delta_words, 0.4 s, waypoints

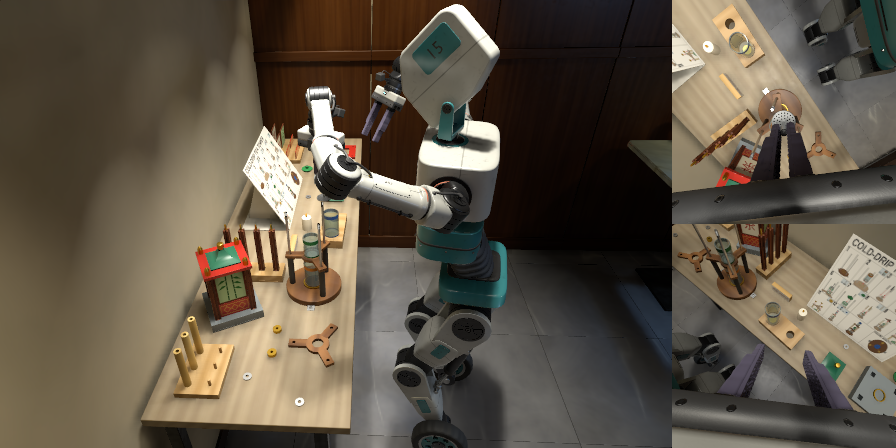R 105 692 1587, -44 86 -24, -48 0 88, 61. L -58 683 1222, 0 100 0, 86 0 -51, 10. Base. Camera 1060, -2 56 83, 100 3 0

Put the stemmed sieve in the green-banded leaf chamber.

R right 0 tipaway 0 L right 0 close 10 B569507605
